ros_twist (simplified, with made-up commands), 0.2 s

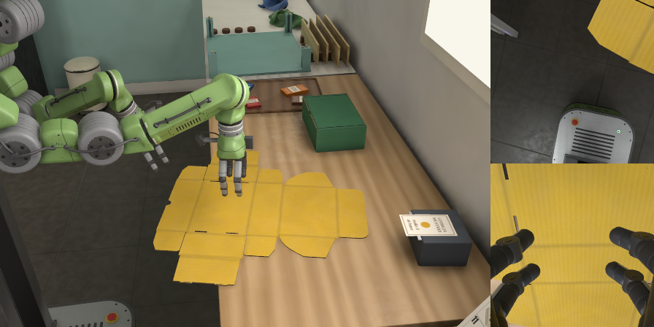R 596 -107 962, 0 -1 -100, 25 97 0, 66, tips 18 -41 146, 18 41 146, -18 41 147, -18 -41 147. L 395 145 935, 40 14 -91, 17 -98 -8, 126, tips 18 101 127, 18 -102 129, -18 -102 129, -18 101 129. Base. Camera 502 -1165 1711, 10 83 -55, 99 -14 -3

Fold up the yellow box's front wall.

right_twist: {linear: {x: 0.007, y: -0.009, z: -0.005}, angular: {x: 0.00, y: 0.00, z: 0.00}}
right_gripper: {position: 0.067}
right_thumb: {thumb_x: 0.000, thumb_y: 0.000, thumb_z: 0.000}
right_index: {index_x: 0.000, index_y: 0.000, index_z: 0.000}
right_middle: {middle_x: 0.000, middle_y: 0.000, middle_z: 0.000}
right_ring: {ring_x: 0.000, ring_y: 0.000, ring_z: 0.000}
left_twist: {linear: {x: 0.006, y: -0.009, z: -0.001}, angular: {x: 0.01, y: 0.01, z: 0.00}}
left_gripper: {position: 0.126}
left_thumb: {thumb_x: 0.000, thumb_y: 0.000, thumb_z: 0.000}
left_index: {index_x: 0.000, index_y: 0.000, index_z: 0.000}
left_middle: {middle_x: 0.000, middle_y: 0.000, middle_z: 0.000}
left_ring: {ring_x: 0.000, ring_y: 0.000, ring_z: 0.000}
cmd_vel: {linear: {x: 0.002, y: -0.004}, angular: {z: 0.00}}
